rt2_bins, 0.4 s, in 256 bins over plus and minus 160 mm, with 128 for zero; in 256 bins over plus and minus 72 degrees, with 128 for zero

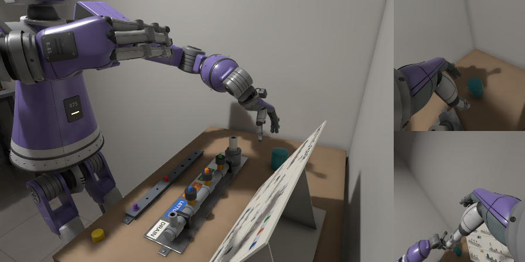R 415 -106 1316, 4 97 -24, 95 4 30, 96, tips 15 -12 123, 21 106 124, 4 106 125, -13 107 122. L 530 359 982, 20 -7 -98, -27 -96 1, 72, tips 15 -3 125, 24 -90 125, 7 -91 125, -10 -40 66. Base. Camera 712 -427 1356, -46 78 -42, 87 49 -4

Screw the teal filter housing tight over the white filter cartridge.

0 128 128 128 128 128 128 0 128 128 128 128 128 128 128 128 128 128 128 128 148 133 114 133 146 135 63 128 128 128 128 128 128 128 128 128 128 128 128 128 128 128
